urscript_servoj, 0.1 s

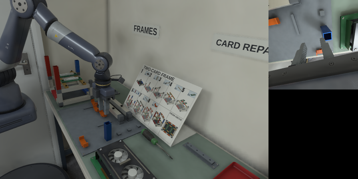R joints 55 42 78 0 60 -49, 347 -407 137, 0 1 -100, -11 -99 -1, 37. Torso joints 516. Base. Camera -63 -953 547, 68 61 -41, 68 -73 5
servoj([0.9591, 0.7369, 1.3592, 0.0081, 1.0470, -0.8567])
rq_move(170)
set_torso([0.516])
set_base([0.000, 0.000, 0.0000])

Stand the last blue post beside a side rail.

servoj([1.0126, 0.7974, 1.2859, -0.0031, 1.0525, -0.8175])
